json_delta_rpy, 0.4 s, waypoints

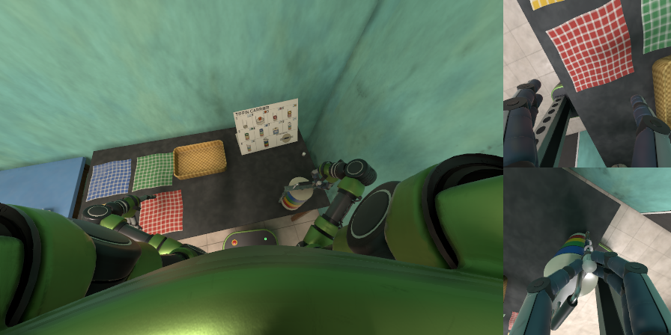R 336 -347 290, 0 0 -100, -79 -62 0, 9, tips 0 -13 145, 12 14 146, -12 13 146. L 298 471 229, 0 0 -100, 94 -35 0, 126, tips 0 75 145, 12 -74 147, -12 -74 147. Base. Camera 94 -6 1027, 43 -5 -90, -11 -99 0

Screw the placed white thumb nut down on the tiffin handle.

{"right": {"position": {"x": 0.0, "y": -2.5, "z": 0.6}, "rotation": {"roll": -0.5, "pitch": -0.4, "yaw": -37.7}, "grip": 0.00, "thumb": {"thumb_x": 0.0, "thumb_y": 12.0, "thumb_z": -5.3}, "index": {"index_x": 0.0, "index_y": -8.9, "index_z": -3.3}, "middle": {"middle_x": 0.0, "middle_y": -9.4, "middle_z": -3.6}}, "left": {"position": {"x": -0.3, "y": -0.1, "z": 0.1}}, "base": {"forward": 0.0, "left": 0.1, "turn_left": 0.0}}
